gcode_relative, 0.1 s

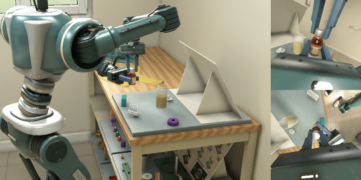R 424 -61 200, 0 -1 -100, -83 56 0, 25. L 424 -66 153, 1 -100 0, -100 -1 1, 35. Base. Camera -643 -1168 692, 65 67 -36, 72 -70 1

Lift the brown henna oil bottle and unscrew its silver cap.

T1 G91 G1 X-0.3 Y-0.3 Z0.0 A0.0 B0.3 C11.7 S17.2
T2 G91 G1 X0.0 Y0.0 Z0.0 A-0.1 B0.1 C0.1 S28.2
